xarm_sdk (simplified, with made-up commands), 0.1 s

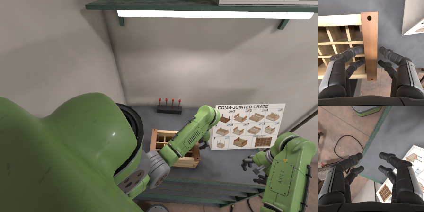R 545 -76 166, 0 0 -100, 23 97 0, 38, tips 18 -27 147, 18 27 147, -18 26 147, -18 -26 146. L 473 195 136, 0 1 -100, 67 -74 0, 36, tips 18 26 147, 18 -26 146, -18 -26 146, -18 26 147. Base. Head 50 46. Camera 86 62 809, 45 53 -72, 76 -65 0
right.set_servo_cartesian([544.8, -75.8, 165.8, 180.0, -0.2, 166.5])
right.set_gripper_position(253)
right.move_thumb(18.5, -26.7, 146.7)
right.move_index(18.4, 26.9, 146.8)
right.move_middle(-18.4, 26.4, 146.5)
right.move_ring(-18.4, -26.3, 146.3)
left.set_servo_cartesian([473.0, 194.9, 135.8, -179.8, -0.2, 42.1])
left.set_gripper_position(246)
left.move_thumb(18.4, 26.4, 146.7)
left.move_index(18.4, -26.1, 146.4)
left.move_middle(-18.4, -26.0, 146.3)
left.move_ring(-18.4, 26.1, 146.6)
base.move(0.0, 0.0, 0.0)
head.move(49.6, 45.7)

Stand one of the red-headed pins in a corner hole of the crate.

right.set_gripper_position(256)
right.move_thumb(18.5, -26.1, 146.7)
right.move_index(18.4, 27.2, 146.8)
right.move_middle(-18.4, 26.5, 146.4)
right.move_ring(-18.4, -25.8, 146.2)
left.set_servo_cartesian([473.4, 195.9, 145.6, -179.8, -0.2, 42.3])
left.set_gripper_position(183)
left.move_thumb(18.4, 21.3, 146.6)
left.move_index(18.4, -21.0, 146.4)
left.move_middle(-18.4, -22.0, 146.3)
left.move_ring(-18.4, 21.1, 146.6)
head.move(49.4, 45.7)
